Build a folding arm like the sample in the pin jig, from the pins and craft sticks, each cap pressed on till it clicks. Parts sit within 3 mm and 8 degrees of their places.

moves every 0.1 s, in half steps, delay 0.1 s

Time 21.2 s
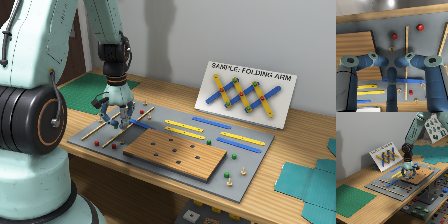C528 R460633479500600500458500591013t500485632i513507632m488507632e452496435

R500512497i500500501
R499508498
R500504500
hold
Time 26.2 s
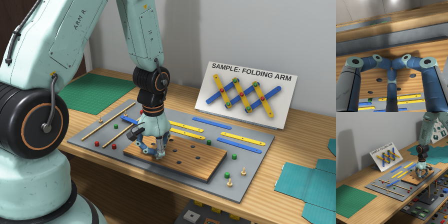C528 R488644456502600505465496593001t500492632i507504632m492504632e471499430

hold
Ri498498499m503498498
R500500500t500501500i499499500m501499500
Rt500499500i501501500m499501500
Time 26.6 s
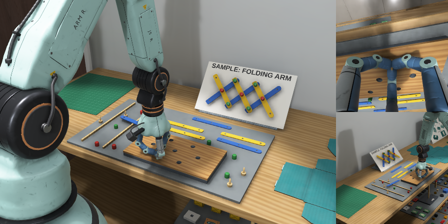C528 R488644456502600505465496593001t500492632i507504632m492504632e471499430

R500500500t500497500i503502500m497502500
Rt500495500i504503500m496503500
Ri503502500
Rt500497500i503502500m498501500
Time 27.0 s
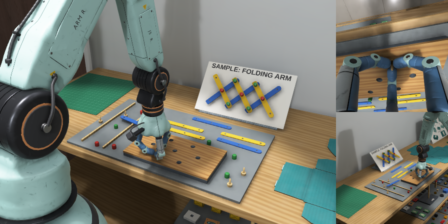C528 R488644456502600505465496593009t500488632i510506633m489507633e470499430

hold
Rt500499500
R500498500i501500500
R500492500
R500480500
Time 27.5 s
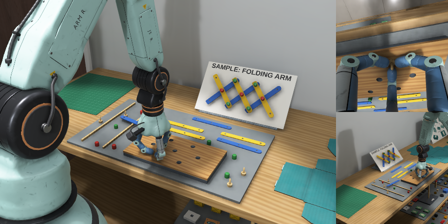C528 R488643456502600505465496593013t500486632i513507633m488507633e470499430

R495468504
R477458523498500501500
R459454548
R441466567498498501500
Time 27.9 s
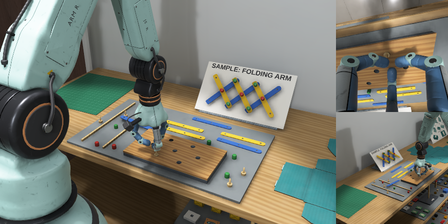C528 R485636460502600505465496593013t500486632i513507633m487507633e466495427

R430482576
R428492580498500501500
R428498580497500502500
R428504577
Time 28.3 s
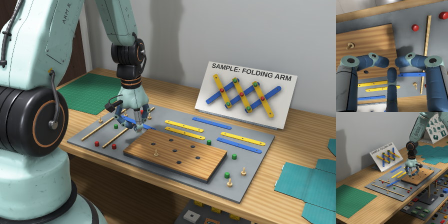C528 R470632477502600503464498593013t500486632i513507633m487507633e457494431

R428506580498500501500
R430508579498500501500
R428512580
R427516578500500503500
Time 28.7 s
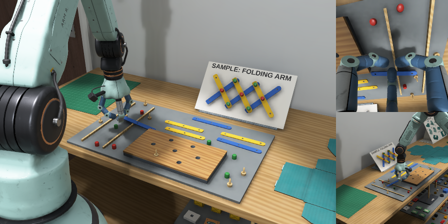C528 R454633494501600501464499593013t500486632i513507633m487507633e449500440

R430518576
R438518570498500501500
R448518557
R463518540
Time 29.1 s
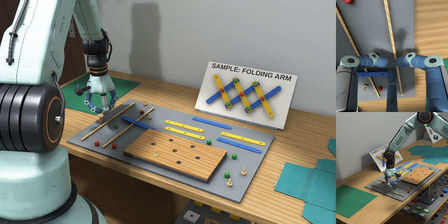C528 R440637510501600499464501593013t500486632i513507633m487507633e442510450

R479516525501500502500
R490510510
hold
hold
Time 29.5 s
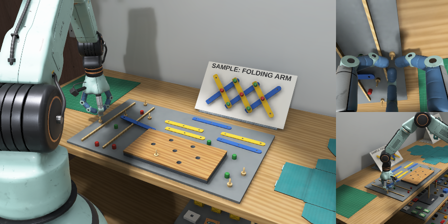C528 R435639515500600500464500593013t500486632i513507633m487507633e439515454

hold
R501514502
R502528503
R503532500
R500526500
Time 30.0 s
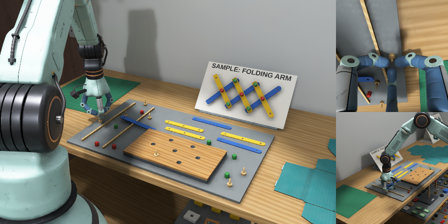C528 R435643515500600500464500593013t500486632i513507633m487507633e439517455

R500518500
R500510500
hold
R500502500
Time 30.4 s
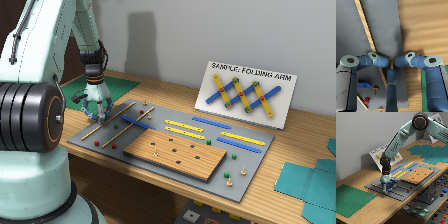C528 R436647515500600500464500593013t500486632i513507633m487507633e439520457

hold
hold
Rt500505500i496498500m504498500
hold
Ri496498500m504497500
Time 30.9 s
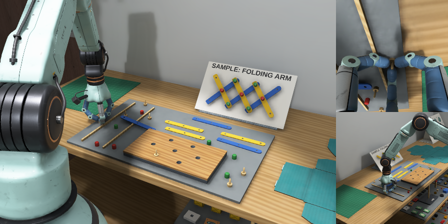C528 R436647515500600500464500593009t500488632i511506633m489506633e439520457

Rt500504501i496497500m504497500
Rt500504501i496497500m504497500
Rt500500499i499500499m501500499
Rt500501498i497498497m503498497
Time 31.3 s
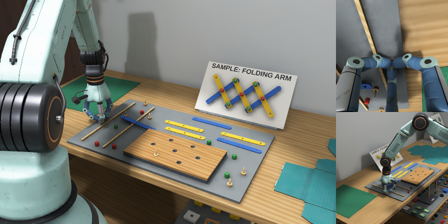C528 R436647515500600500464500593002t500492634i508505634m492504634e439520457

Rt500503496i495497495m505497495
Rt500503498i496498497m505498497
R500492500m504498497
R502484499
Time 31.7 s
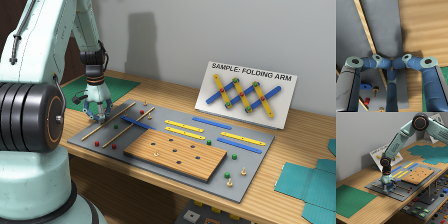C528 R436647515500600500464500593001t500492632i508504632m493504632e439520457

R505478496
R513474490
R533474471
R554476452
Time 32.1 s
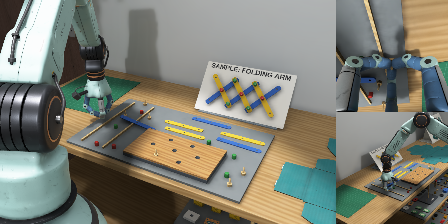C528 R438642513500600500464500593001t500492632i508504632m493504632e440516455

R568482441
R574488436
R577492433
R576494432
